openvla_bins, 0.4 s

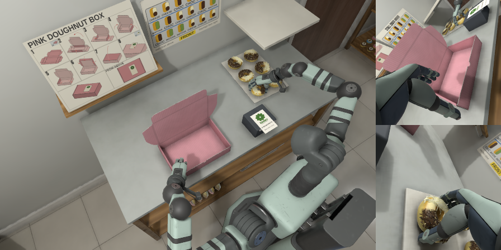R 380 -189 1427, -3 48 88, -97 -21 8, 73, tips 11 -4 104, 17 81 105, 3 82 105, -11 81 102. L -17 198 1072, 8 33 94, -7 94 -33, 79, tips 13 7 104, 18 -84 106, 3 -85 106, -11 -86 102. Base. Camera 1987, -7 -50 -86

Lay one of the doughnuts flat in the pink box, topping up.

122 109 88 128 128 128 222 128 128 128 128 128 128 128 128 128 128 128 128 128 128 128 128 128 128 247 128 128 128 128 128 128 128 128 128 128 128 128 128 128 128
